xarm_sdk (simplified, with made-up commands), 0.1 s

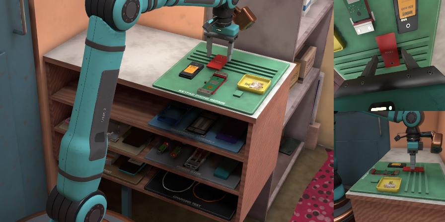R 755 -134 867, 0 0 -100, 1 100 0, 65. Camera -918 -761 1738, 76 37 -53, 46 -89 4
arm.set_servo_cartesian([755.4, -133.9, 866.6, -179.9, 0.0, 179.6])
arm.set_gripper_position(502)

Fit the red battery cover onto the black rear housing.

arm.set_servo_cartesian([755.4, -133.9, 861.3, -180.0, 0.1, 179.6])
arm.set_gripper_position(447)
